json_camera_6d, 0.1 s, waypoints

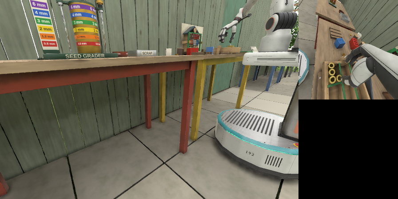R 806 -611 1294, 1 95 31, -100 2 -4, 60, tips 21 26 177, 34 107 178, 9 107 178, -14 57 94, -30 56 84. Base. Camera 807, -2 -94 -33
{"arm": {"position": [0.806, -0.611, 1.294], "rotation": [0.045, 0.313, -0.949, -0.999, 0.019, -0.041], "gripper": 0.060, "thumb": [0.021, 0.026, 0.177], "index": [0.034, 0.107, 0.178], "middle": [0.009, 0.107, 0.178], "ring": [-0.014, 0.057, 0.094], "little": [-0.030, 0.056, 0.084]}, "base": [0.000, 0.000, 0.000]}

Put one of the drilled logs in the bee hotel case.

{"arm": {"position": [0.708, -0.620, 1.288], "rotation": [-0.179, 0.319, -0.930, -0.984, -0.050, 0.172], "gripper": 0.070, "thumb": [0.021, 0.021, 0.176], "index": [0.033, 0.112, 0.178], "middle": [0.009, 0.112, 0.178], "ring": [-0.014, 0.056, 0.093], "little": [-0.030, 0.056, 0.084]}, "base": [0.000, 0.000, 0.000]}
